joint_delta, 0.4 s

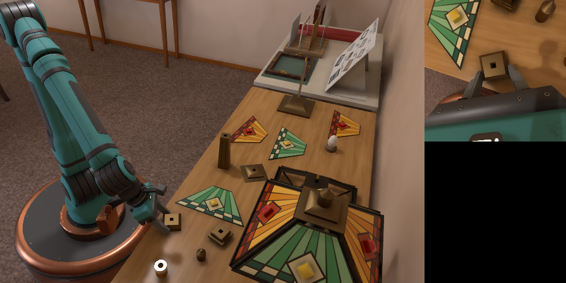R joints 6 -15 140 37 42 101, 505 42 18, 35 37 -86, 73 -68 0, 55. Base. Camera 1016 -321 809, -52 58 -62, 74 67 1

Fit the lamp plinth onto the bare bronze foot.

R439472452441553592490
